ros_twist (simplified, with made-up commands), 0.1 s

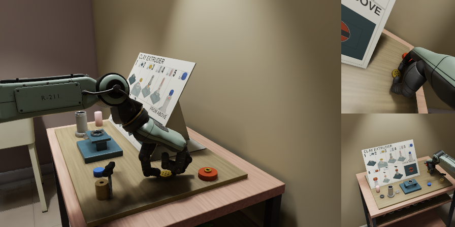R 623 210 18, 0 0 -100, 100 1 0, 13, tips 23 33 129, 23 77 131, 8 53 79, -13 49 71. Camera 544 -419 376, 14 95 -29, 99 -15 -1

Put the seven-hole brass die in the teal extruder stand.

twist: {linear: {x: -0.085, y: 0.091, z: 0.090}, angular: {x: -0.01, y: 0.01, z: 0.23}}
gripper: {position: 0.000}
thumb: {thumb_x: 0.000, thumb_y: 0.000, thumb_z: 0.000}
index: {index_x: 0.000, index_y: 0.000, index_z: 0.000}
middle: {middle_x: 0.000, middle_y: 0.010, middle_z: -0.011}
ring: {ring_x: 0.000, ring_y: 0.000, ring_z: 0.000}
